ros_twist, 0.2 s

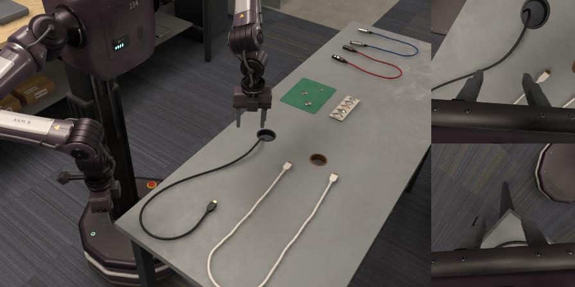R 378 -360 54, 0 0 -100, -69 72 0, 56. L 515 110 138, 0 0 -100, 82 58 0, 62. Base. Camera 1049 -759 956, -46 59 -66, 79 61 0

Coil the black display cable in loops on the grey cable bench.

right_twist: {linear: {x: 0.108, y: 0.088, z: 0.003}, angular: {x: 0.01, y: 0.02, z: 0.37}}
right_gripper: {position: 0.051}
left_twist: {linear: {x: 0.004, y: 0.039, z: -0.049}, angular: {x: 0.01, y: 0.01, z: -0.41}}
left_gripper: {position: 0.055}
cmd_vel: {linear: {x: 0.000, y: 0.000}, angular: {z: 0.00}}
